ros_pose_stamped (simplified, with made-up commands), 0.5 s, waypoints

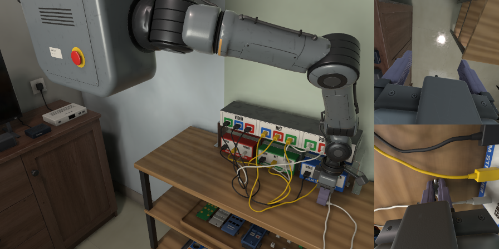R 378 -545 14, 0 6 -100, 100 6 0, 11. L 360 370 359, 0 0 -100, 0 -100 0, 94. Base. Camera -471 -667 704, 69 55 -46, 60 -80 -5
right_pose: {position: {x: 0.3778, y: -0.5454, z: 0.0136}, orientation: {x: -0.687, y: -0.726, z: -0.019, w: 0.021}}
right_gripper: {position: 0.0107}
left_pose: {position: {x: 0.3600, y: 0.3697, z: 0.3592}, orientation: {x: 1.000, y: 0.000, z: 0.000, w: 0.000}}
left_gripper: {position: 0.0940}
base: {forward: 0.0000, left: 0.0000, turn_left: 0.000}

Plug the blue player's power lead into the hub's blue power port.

right_pose: {position: {x: 0.3718, y: -0.5375, z: 0.0136}, orientation: {x: -0.720, y: -0.693, z: -0.020, w: 0.020}}
right_gripper: {position: 0.0053}
left_pose: {position: {x: 0.3599, y: 0.3697, z: 0.3591}, orientation: {x: 1.000, y: 0.000, z: 0.000, w: 0.000}}
